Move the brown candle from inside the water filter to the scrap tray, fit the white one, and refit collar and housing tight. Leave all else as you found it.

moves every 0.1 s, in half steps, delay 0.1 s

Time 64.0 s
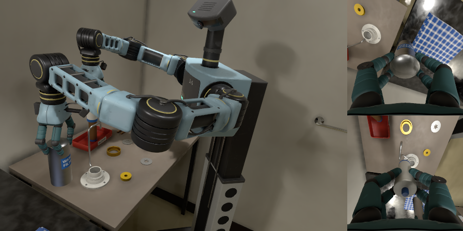C524 R432583448500600501596501472013t520486628i519515629m481514629r481485629e454542522 L430592383500600500501500400038t519527630i519472631m481472630r481527631e499551352

R528612439497490499500i501454458m501454457r501547457 Li503555459m503554456r503446456
R521624459497490499500i501454458m501454457r501547457e494554469 Li503555459m503554456r503446456
R515628473498490501500t497531481i502454458m501454457r502547457e495564475 Li503555459m503554456r503446456
R512628484498490501500i502454458m502454457r502547457e498564485 Li503555459m503554456r503446456
R507620492498490501500i502454458m502454457r502547457 Li503555459m503554456r503446456
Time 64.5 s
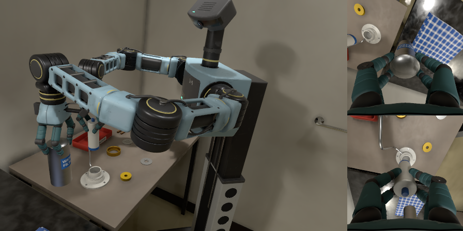C524 R437610436500600501598500480013t520486628i519515629m481515629r481485629e452555511 L430592383500600500501500400038t519527630i519472631m481472630r481527631e499551352

R505604497498492501500t498531480i502454457m502454457r502547457 Li503555459m503554456r503446456
R503580501500494500500i502454457m502454457r502547457 Li503555459m503554456r503446456
R502546503500496500500i502454457m502454456r502547456 Li503555459m503554456r503446456
Ri502454457m502454456r502547456 Li503555459m503554456r503446456
Ri502454458m502454457r502547457 Li503555459m503554456r503446456
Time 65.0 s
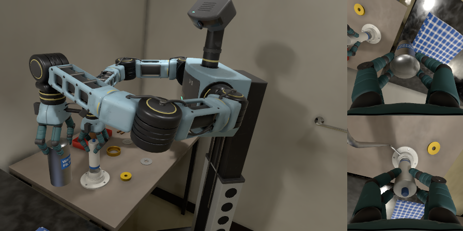C524 R437626435500600501599500485013t520486628i519515629m481515629r481485629e452563510 L430592383500600500501500400038t519527630i519472631m481472630r481527631e499551352

R502500503i502454458m502454457r502547457 Li503555459m503554456r503446456
Ri502454458m502454457r502547457 Li503555459m503554456r503446456
Ri502454457m502454456r502547456 Li503555459m503554456r503446456
Ri502454457m502454456r502547456 Li503555459m503554456r503446456
R503498505i502454458m502454457r502547457 Li503555459m503554456r503446456
Ri502454458m502454457r502547457 Li503555459m503554456r503446456
R503498505i502454457m502454456r502547456 Li503555459m503554456r503446456
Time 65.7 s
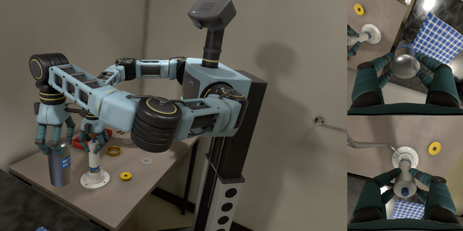C524 R437626435500600501599500485013t520486628i519515629m481515629r481485629e452563510 L430592383500600500501500400038t519527630i519472631m481472630r481527631e499551352

Ri502454457m502454456r502547456 Li503555459m503554456r503446456
Ri502454457m502454456r502547456 Li503555459m503554456r503446456
Ri502454457m502454456r502547456 Li503555459m503554456r503446456
Ri502454457m502454456r502547456 Li503555459m503554456r503446456
Ri502454457m502454456r502547456 Li503555459m503554456r503446456
R504504503t497531481i502454457m502454456r502547456 Li503555459m503554456r503446456
R504512503497500499500i502454457m502454456r502547456 Li503555459m503554456r503446456
R504518503i502454457m502454456r502547456 Li503555459m503554456r503446456
R504518503i502454457m502454456r502547456 Li503555459m503554456r503446456
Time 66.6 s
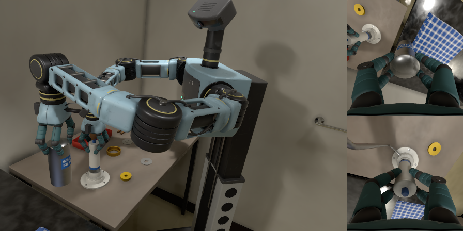C524 R437627436500600500599500485013t519486628i519515629m481515629r481485629e452563510 L430592383500600500501500400038t519527630i519472631m481472630r481527631e499551352

R504518503i502454457m502454456r502547456 Li503555459m503554456r503446456
R504516503i502454457m502454456r502547456 Li503555459m503554456r503446456
R504512503i502454457m502454456r502547456 Li503555459m503554456r503446456
Ri502454457m502454456r502547456 Li503555459m503554456r503446456
Ri502454457m502454456r502547456 Li503555459m503554456r503446456
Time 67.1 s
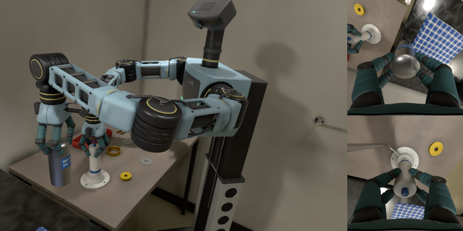C524 R438631436500600499599500485013t519485628i519515629m481515629r481485629e453565511 L430592383500600500501500400038t519527630i519472631m481472630r481527631e499551352

R501506502i502454457m502454456r502547456 Li503555459m503554456r503446456
Ri502454457m502454456r502547456 Li503555459m503554456r503446456
Ri502454457m502454456r502547456 Li503555459m503554456r503446456
R502510503i502454457m502454456r502547456 Li503555459m503554456r503446456
R502524503i502454457m502454456r502547456 Li503555459m503554456r503446456
R502536503i502454457m502454456r502547456 Li503555459m503554456r503446456
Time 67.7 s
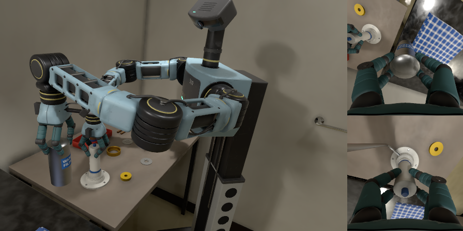C524 R438631436500600499599500485013t519485628i519515629m481514629r481485629e453566510 L430592383500600500501500400038t519527630i519472631m481472630r481527631e499551352

R502542503i502454458m502454456r502547456 Li503555459m503554456r503446456
R501542502i502454458m502454456r502547456 Li503555459m503554456r503446456
R501536502i502454458m502454456r502547456 Li503555459m503554456r503446456
R502532503i502454458m502454456r502547456 Li503555459m503554456r503446456
R502526503i502454458m502454456r502547456 Li503555459m503554456r503446456
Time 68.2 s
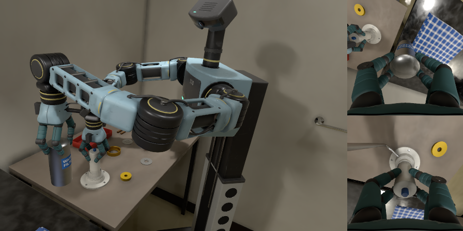C524 R438637435500600500599500485013t519485628i519515629m481514629r481485629e453568510 L430592383500600500501500400038t519527630i519472631m481472630r481527631e499551352

R502524503t499533478m500454459r500547458 Li503555459m503554456r503446456
Li503555459m503554456r503446456
Li503555459m503554456r503446456
Li503555459m503554456r503446456
Li503555459m503554456r503446456
Li503555459m503554456r503446456
Li503555459m503554456r503446456
R502526503 Li503555459m503554456r503446456
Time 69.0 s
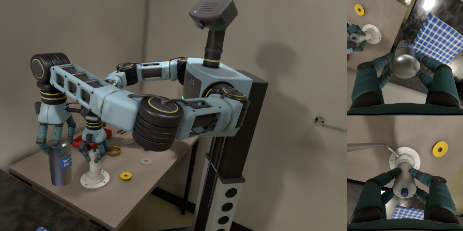C524 R438637436500600499599500485012t521486628i519514629m481514629r481485629e453569510 L431592383500600500501500400038t519527630i519472631m481472630r481527631e499551352

R502530503 Li503555459m503554456r503446456
Li503555459m503554456r503446455
Li503555459m503554456r503446455
Li503555459m503554456r503446456
Li503555459m503554456r503446456
Li503555459m503554456r503446456
Li503555459m503554456r503446456
R501524502 Li503555459m503554456r503446456
R501512502 Li503555459m503554456r503446456
R501504502 Li503555459m503554456r503446456
R502498503e499492498 Li503555459m503554456r503446456
R502496503 Li503555459m503554456r503446456
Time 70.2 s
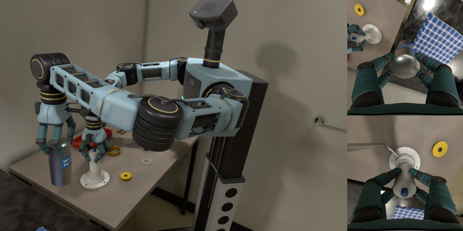C524 R438637435500600499599500485012t521486628i519514629m481514629r481485629e453569510 L430592383500600500501500400038t519527630i519472631m481472630r481527631e499551353

Li503555459m503554456r503446456
R504496503 Li503555459m503554456r503446456
Li503555459m503554456r503446455
Li503555459m503554456r503446455
Li503555459m503554456r503446455
R502498503t498528483i500458467m500459467r500543466 Li503555459m503554456r503446456
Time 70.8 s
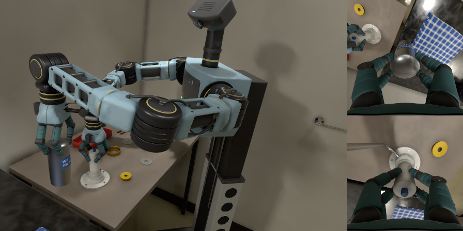C524 R438637435500600499599500485012t521486628i519514629m481514629r481485629e453568510 L430592383500600500501500400038t519527630i519472631m481472630r481527631e499551352

R502500503t499513495i500479490m500479490r500522490 Li503555459m503554456r503446456
R502502503t500499500i500501500m500501500r500499500 Li503555459m503554456r503446455
Rt500497500i500503500m500503500r500497500 Li503555459m503554456r503446455
Rt500496500i500504500m500504500r500496500 Li503555459m503554456r503446455
Rt499487502i500513501m500513501r500488501 Li503555459m503554456r503446455
R502500503t499483502i500516501m500516501r500486501 Li503555459m503554456r503446455
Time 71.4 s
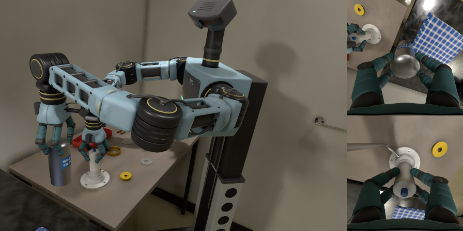C524 R438637435500600499599500485021t521482629i519519629m481519630r481480630e453568510 L430592383500600500501500400038t519527630i519472631m481472630r481527631e499551352

R504482503500498500500t498486502i500513501r500487501 Li503555459m503554456r503446455
R504458503500496500500t498495501i500506501m500506501r500494501 Li503555459m503554456r503446455
R504432503500494500500r500499500 Li503555459m503554456r503446455
R504418503500492500500 Li503555459m503554456r503446455
R517420506500490500500m500499500 Li503555459m503554456r503446455
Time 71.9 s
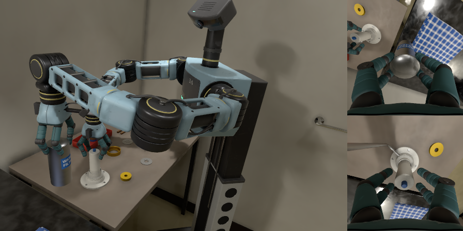C524 R438630436500600500599500487048t519468631i519532631m481532631r481468631e453566511 L430592383500600500501500400038t519527630i519472631m481472630r481527631e499551352

R538432511500490500500 Li503555459m503554456r503446455
R571458520500490500500e497478524 Li503555459m503554456r503446455
R599484530500488500500e498486526 Li503555459m503554456r503446455
R614518533502486499500 Li503555459m503554456r503446455
R612546534502486499500 Li503555459m503554456r503446455
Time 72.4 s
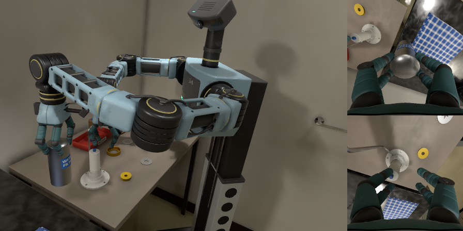C524 R450619439499600499600500495048t519468631i519532631m481532631r481468631e452560515 L430592383500600500501500400038t519527630i519472631m481472630r481527631e499551352

R593578528502486499500 Li503555459m503554456r503446455
R572602522502486499500 Li503555459m503554456r503446455
R549616514499486498500 Li503555459m503554456r503446455
R533622509499486498500 Li503555459m503554456r503446455
R520610507500488500500 Li503555459m503554456r503446455
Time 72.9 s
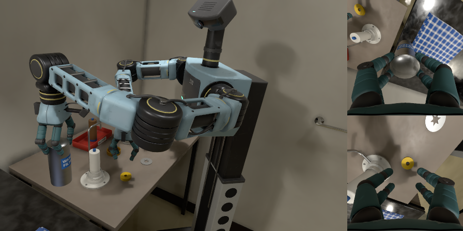C524 R466638443500600500600500505048t519468631i519532631m481532631r481468631e453567517 L430592383500600500501500400038t519527630i519472631m481472630r481527631e499551352

R512590505500490500500 Li503555459m503554456r503446455
R506558503 Li503555459m503554456r503446455
Li503555459m503554456r503446455
Li503555459m503554456r503446455
Li503555459m503554456r503446455
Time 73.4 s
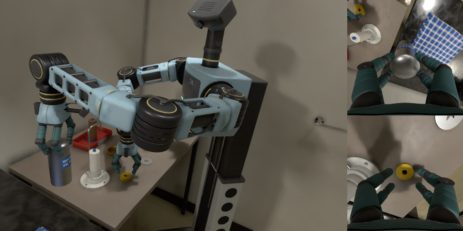C524 R468653443500600500599500511048t519468631i519532631m481532631r481468631e455576515 L430592383500600500501500400038t519527630i519472631m481472630r481527631e499551352

Li503555459m503554456r503446455
Li503555459m503554456r503446455
Li503555459m503554456r503446455
R501500502 Li503555459m503554456r503446455
R501508502 Li503555459m503554456r503446455
R501520502 Li503555459m503554456r503446455
R502530503 Li503555459m503554456r503446455
R502536503e504510491 Li503555459m503554456r503446455
R502536503 Li503555459m503554456r503446455
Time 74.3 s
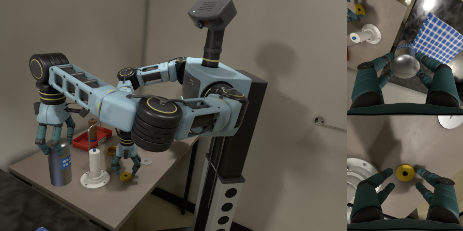C524 R468656443500600500599500511048t519468631i519532631m481532631r481468631e455577515 L430592383500600500501500400038t519527630i519472631m481472630r481527631e499551352

R501534502 Li503555459m503554456r503446455
R503524501 Li503555459m503554456r503446455
Li503555459m503554456r503446455
Li503555459m503554456r503446455
Li503555459m503554456r503446455
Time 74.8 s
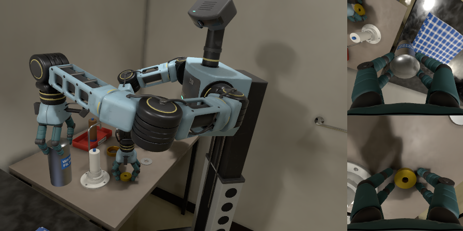C524 R468662443500600500599500511048t519468631i519532631m481532631r481468631e456579514 L430592383500600500501500400038t519527630i519472631m481472630r481527631e499551352

Li503555459m503554456r503446455
Li503555459m503554456r503446455
Rt500510500i500491500m500491500r500509500 Li503555459m503554456r503446455
Rt500503500i500496500m500496500r500504500 Li503555459m503554456r503446455
R502502503500498500500t500507498i500490498m500490498r500510498 Li503555459m503554456r503446455
Rt500510497i500484496m500484496r500516496 Li503555459m503554456r503446455
Rt500511498i500484496m500484496 Li503555459m503554456r503446455
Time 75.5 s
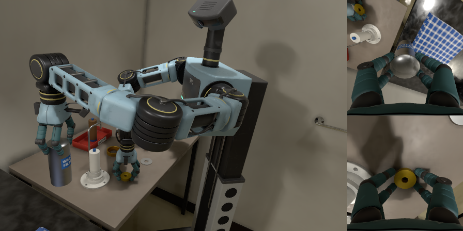C524 R468662443500600500599500511034t519475630i519525630m481525630r481475630e456579514 L430592383500600500501500400038t519527630i519472631m481472630r481527631e499551352

Rr500513497 Li503555459m503554456r503446455
R503492501500502500500 Li503555459m503554456r503446455
R503472501500504500500t500507498 Li503555459m503554456r503446455
R501444502500508500500 Li503555459m503554456r503446455
R498414501500510500500 Li503555459m503554456r503446455
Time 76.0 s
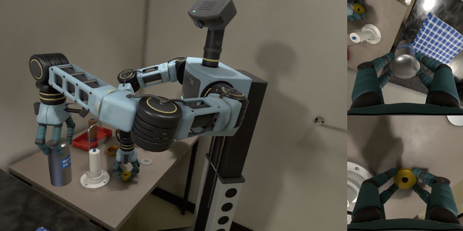C524 R468660443500600500599500510028t519478630i519522630m481521630r481478630e456579514 L430592383500600500501500400038t519527630i519472631m481472630r481527631e499551352

R495390498500512500500 Li503555459m503554456r503446455
R486374496500514500500 Li503555459m503554456r503446455
R474370494500516500500 Li503555459m503554456r503446455
R457372489500516500500 Li503555459m503554456r503446455
R438382484500516500500 Li503555459m503554456r503446455
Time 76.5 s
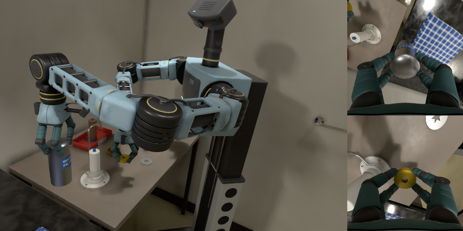C524 R464634442500600500600500499028t519478630i519522630m481521630r481479630e453567517 L430592383500600500501500400038t519527630i519472631m481472630r481527631e499551352

R416400476500516500500e495450482 Li503555459m503554456r503446455
R400422473500516500500 Lt499463483i503555459m503554456r503446455
R392448471500514500500 Li503555459m503554456r503446455
R401474475500512500500 Li503555459m503554456r503446455
R429506482501510502500 Lt498463483i503555459m503554456r503446455
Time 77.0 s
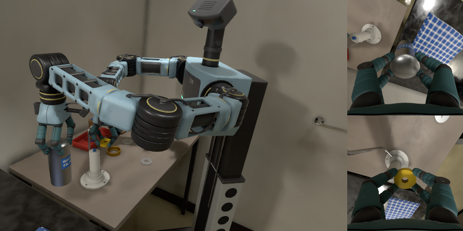C524 R445618437501600500599499489028t519478630i519522630m481521630r481479630e452560514 L430592383500600500501500400038t520527630i519472631m481473630r481527631e499551352

R457522489499508503500 Li503555459m503554456r503446455
R482522496 Li503555459m503554456r503446455
Li503555459m503554456r503446455
Li503555459m503554456r503446455
R502500503 Li503555459m503554456r503446455
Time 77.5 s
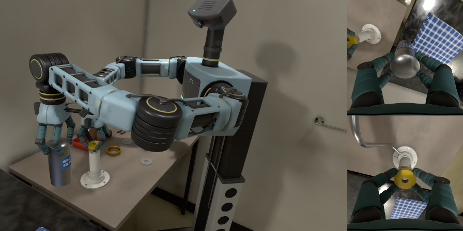C524 R438621435500600500599500485028t519478630i519522630m481521630r481479630e452561511 L430592383500600500501500400038t520527630i519472631m481473630r481527631e499551352

Li503555459m503554456r503446455
Li503555459m503554456r503446455
R501506502 Li504555459m503554456r503446455
R501514502 Li504555459m503554456r503446455
R501520502 Li504555459m503554456r503446455
R501522502 Li504555459m503554456r503446455
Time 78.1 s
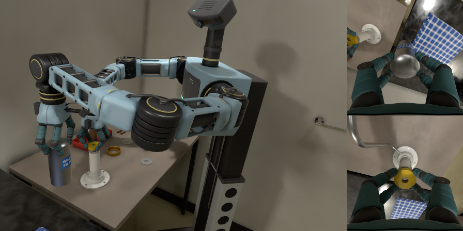C524 R437623435500600500599500485028t519478630i519522630m481521630r481479630e452562511 L430592383500600500501500400038t520527630i519472631m481473630r481527631e499551352

R503520501 Li504555459m503554456r503446455
R504518503 Li504555459m503554456r503446455
R504512503 Li504555459m503554456r503446455
Li504555459m503554456r503446455
Li504555459m503554456r503446455
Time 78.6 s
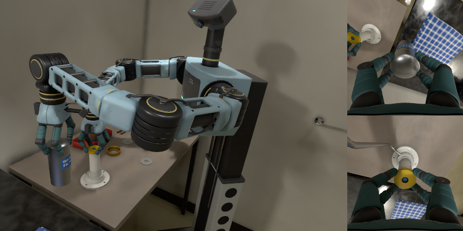C524 R437627435500600500599500485028t519478630i519522630m481521630r481479630e453564510 L430592383500600500501500400038t520527630i519472631m481473630r481527631e499551352

Li504555459m503554456r503446455
Li504555459m503554456r503446455
Li504555459m503554456r503446455
Rt500504499i500493498m500493498r500507498 Li504555459m503554456r503446455
Rt500501500i500499500m500499500r500501500 Li504555459m503554456r503446455
Rt500498500i500502500m500502500r500498500 Li504555459m503554456r503446455
Rt500496500i500504500m500504500r500496500 Li504555459m503554456r503446455
R501494502t500492500i500508500m500508500r500491500 Li504555459m503554456r504446455
R501476502t500490500i500510500m500510500r500489500 Li504555459m503554456r504446455
R501458502t500493501i500507501m500508501r500492501 Li504555459m503554456r504446455
R504448503m500504501r500496501e497470499 Li504555459m503554456r504446455
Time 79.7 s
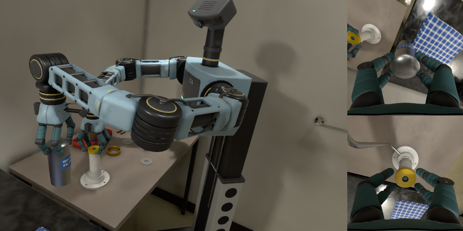C524 R437624435499600500599500485048t519468630i519532630m481531630r481468631e452563510 L430592383500600500501500400038t520527630i519472631m481473630r481527631e499551352

R504454503e498476497 Li504555459m503554456r504446455
R504470503e499484498 Li504555459m503554456r504446455
Li504555459m503554456r504446455
R502496503 Li504555459m504554456r504446455
Li504555459m504554456r504446455
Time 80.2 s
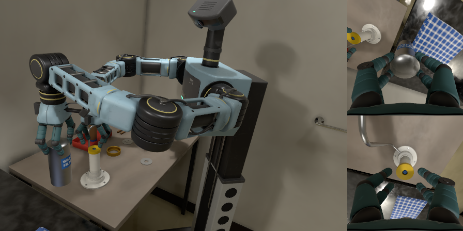C524 R437618435500600500599500485051t519467631i519533631m481533631r481467631e452559511 L430592383500600500501500400038t520527630i519472631m481473630r481527631e499551352

Li504555459m504554456r504446455
R504498503 L503496505i504555459m504554456r504446455
R519494510 L506492524i504555459m504554456r504446455
R544488521 L508486551i504555459m504554456r504446455
R573480537 L514476586i504555459m504554456r504446455
R594474553 L516468615i504555459m504554456r504446455
R603470571 L519464633i504555459m504554456r504446455
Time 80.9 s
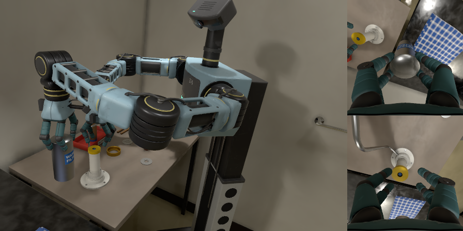C524 R443616437499600500599501485051t519467631i519533631m481533631r481467631e452559514 L431591389500600500501500400038t520527630i519472631m481473630r481527631e498550354

R599468584e503484571 L518464639i504555459m504554456r504446455
R587466598 L519470641i504555459m504554456r504446455
R570466610 L518478639i504555459m504554456r504446455
R552466618503500496500 L518498632i504555459m504554456r504446455
R536468622 L519520620i504555459m504554456r504446455
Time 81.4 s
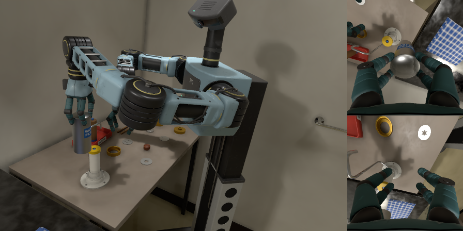C524 R463609457499600499599501485051t519467631i519533631m481533631r481467631e455555536 L435584421500600499501499400038t520527630i519472631m481473630r481527631e487546370

R523472611 L515542590i504555459m504554456r504446455
R515478592 L509554554i504555459m504554456r504446455
R510486559 L505546522i504555459m504554456r504446455
Li504555459m504554456r504446455
L503508498i504555459m504554456r504446455
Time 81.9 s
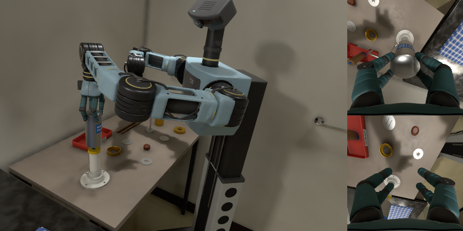C524 R467604477500600499599500485051t519467631i519533631m481533631r481467631e463554552 L437592436500600499501499400038t520527630i519472631m481473630r481527631e484549376

R503498501 Li504555459m504554456r504446455
Li504555459m504554456r504446455
Li504555459m504554457r504446456
Li504555459m504554457r504446456
R503500498 Li505555459m504554457r504446456
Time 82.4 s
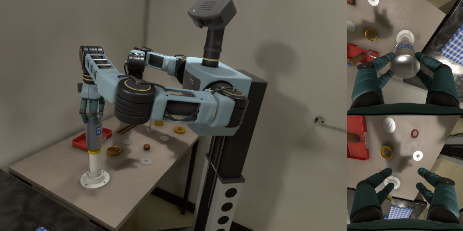C524 R468604478500600500599500485051t519467631i519533631m481533631r481467631e464554553 L437593436500600500501500400038t520527630i519472631m481473630r481527631e484550376

R504498495 L504498495i505555459m504554457r504446456
L503498494i505555459m504554457r504446456
R503498496 Li505555459m504554457r504446456
Li505555459m504554457r504446456
Li505555459m504554457r504446456
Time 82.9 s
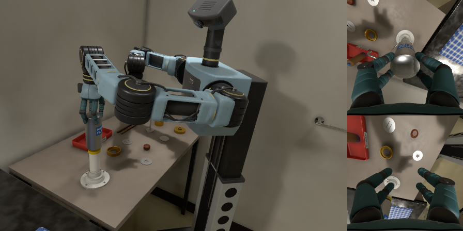C524 R468604477500600500599500485051t519467631i519533631m481533631r481467631e464554553 L437593435500600500501500400038t520527630i519472631m481473630r481527631e484550376

Li505555459m504554457r504446456
Li505555459m504554457r504446456
L503500498i505555459m504554457r504446456
L503504498i505555459m504554457r504446456
L503510498i505555459m504554457r504446456
L503516498i505555459m504554457r504446456
L503518498i505555459m504554457r504446456
